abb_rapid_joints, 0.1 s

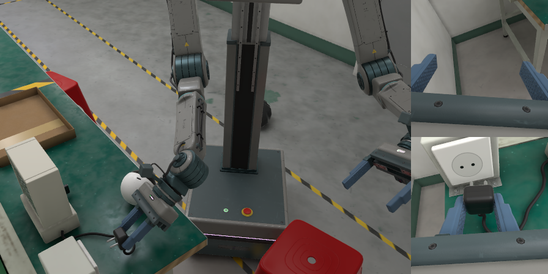R joints 32 -11 53 -65 -56 -100, 779 -249 69, 59 -63 -51, -77 -64 -9, 35. L joints 21 20 83 73 -64 99, 706 263 193, 59 -70 -41, -80 -48 -35, 110. Torso joints 810. Camera 1292 -12 775, -78 -9 -62, -11 99 0
T_ROB_R: MoveAbsJ [31.9,-10.8,52.7,-65.1,-56.4,-99.5], vmax, fine, tool0;
T_ROB_R: g_MoveTo 35.0;
T_ROB_L: MoveAbsJ [21.2,20.5,82.9,73.2,-63.8,99.0], vmax, fine, tool0;
T_ROB_L: g_MoveTo 110.0;
Set_torso [809.9];

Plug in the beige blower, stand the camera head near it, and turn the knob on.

T_ROB_R: MoveAbsJ [36.2,-9.1,43.8,-66.9,-52.5,-101.6], vmax, fine, tool0;
T_ROB_R: g_MoveTo 0.0;
